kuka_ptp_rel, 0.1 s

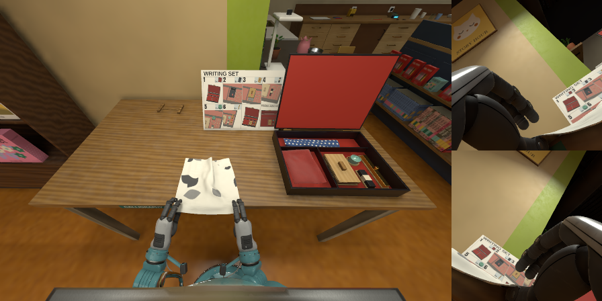R joints -2 15 -61 84 -126 -69 131, 354 -36 818, 94 16 -29, 30 -1 96, 21, tips 15 28 124, 21 64 125, 4 65 125. L joints -26 7 -11 93 4 51 -1, 357 171 822, 94 -19 -28, -29 0 -96, 21, tips 15 -26 124, 21 -61 126, 4 -63 125. Torso joints 311. Base. Head 0 49. Camera 145 0 1364, 66 0 -75, 0 -100 0

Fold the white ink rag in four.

R: GRIP(13.4)
R: SET_thumb({thumb_x 0.0, thumb_y 1.3, thumb_z 0.0})
R: SET_index({index_x 0.0, index_y -1.6, index_z 0.0})
R: SET_middle({middle_x 0.0, middle_y -1.3, middle_z 0.0})
L: GRIP(11.6)
L: SET_index({index_x 0.0, index_y 2.0, index_z 0.0})
L: SET_middle({middle_x 0.0, middle_y 1.7, middle_z 0.0})
